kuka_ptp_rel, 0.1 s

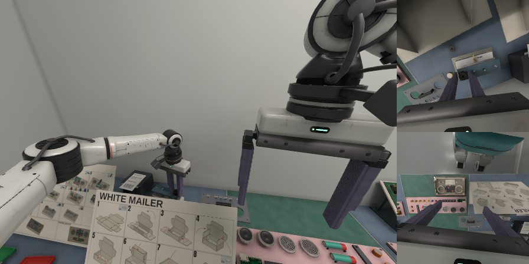R joints 129 24 -93 98 -53 97 -104, 367 -63 1179, 0 0 -100, 0 100 0, 128. L joints 92 36 -101 71 -85 82 -155, 570 260 913, 0 0 -100, 15 99 0, 32. Torso joints 382. Base. Camera 159 28 1389, 88 28 -38, 30 -95 0

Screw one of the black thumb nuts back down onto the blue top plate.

L: PTP_REL {A1 -0.06, A2 -0.14, A3 0.02, A4 -0.17, A5 0.08, A6 0.05, A7 11.37}
L: GRIP(39.6)
